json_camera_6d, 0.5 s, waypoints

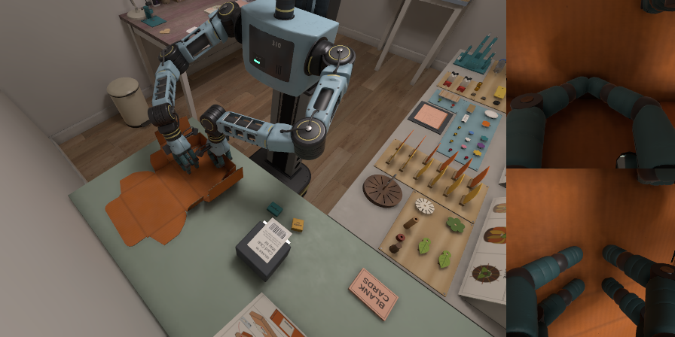R -242 -8 908, 26 76 59, 66 31 -69, 17, tips 18 -15 129, 19 19 130, -19 19 131, -19 -14 129. L -128 -27 928, -2 60 80, -69 -59 42, 0, tips 18 3 130, 19 -8 130, -19 -6 130, -19 5 130. Base. Camera 752, 0 -59 -81
{"right": {"position": [-0.242, -0.008, 0.908], "rotation": [0.711, -0.564, 0.420, 0.655, 0.314, -0.687], "gripper": 0.017, "thumb": [0.018, -0.015, 0.129], "index": [0.019, 0.019, 0.130], "middle": [-0.019, 0.019, 0.131], "ring": [-0.019, -0.014, 0.129]}, "left": {"position": [-0.128, -0.027, 0.928], "rotation": [-0.724, 0.546, -0.421, -0.689, -0.588, 0.423], "gripper": 0.000, "thumb": [0.018, 0.003, 0.130], "index": [0.019, -0.008, 0.130], "middle": [-0.019, -0.006, 0.130], "ring": [-0.019, 0.005, 0.130]}, "base": [0.000, 0.000, 0.000]}

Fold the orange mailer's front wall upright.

{"right": {"position": [-0.307, -0.064, 0.870], "rotation": [0.743, -0.540, 0.396, 0.666, 0.539, -0.515], "gripper": 0.029, "thumb": [0.018, -0.022, 0.131], "index": [0.019, 0.023, 0.132], "middle": [-0.019, 0.023, 0.131], "ring": [-0.019, -0.023, 0.131]}, "left": {"position": [-0.129, -0.022, 0.933], "rotation": [-0.724, 0.560, -0.404, -0.690, -0.586, 0.424], "gripper": 0.000, "thumb": [0.019, -0.020, 0.116], "index": [0.019, 0.026, 0.107], "middle": [-0.019, 0.027, 0.106], "ring": [-0.019, -0.028, 0.106]}, "base": [0.000, 0.000, 0.000]}
